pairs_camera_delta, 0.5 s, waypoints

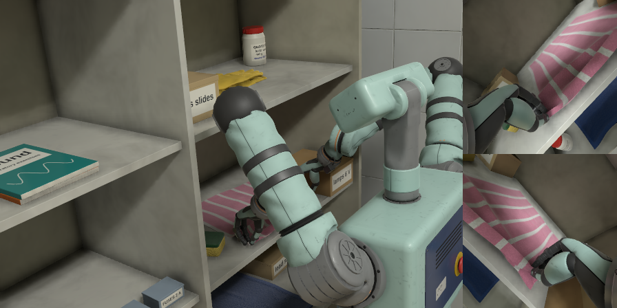R 208 108 1550, 3 92 39, -78 -22 58, 0, tips 12 35 103, 17 47 105, 4 46 104. L 45 208 1362, 3 92 39, 76 23 -60, 0, tips 13 -36 102, 17 -48 104, 3 -49 104. Camera 684, -8 -93 -35

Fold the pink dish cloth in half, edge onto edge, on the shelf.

R: position x=+6 y=-17 z=-14 rotation rx=-0.6 ry=-0.3 rz=-0.4 thumb thumb_x=+1 thumb_y=+8 thumb_z=-3 index index_x=+0 index_y=-6 index_z=-2 middle middle_x=+0 middle_y=-1 middle_z=+0 | L: position x=+5 y=-25 z=-18 rotation rx=-1.0 ry=+0.2 rz=-1.2 grip=+1 thumb thumb_x=+1 thumb_y=-7 thumb_z=-3 index index_x=+0 index_y=+6 index_z=-2 middle middle_x=+0 middle_y=+1 middle_z=-1
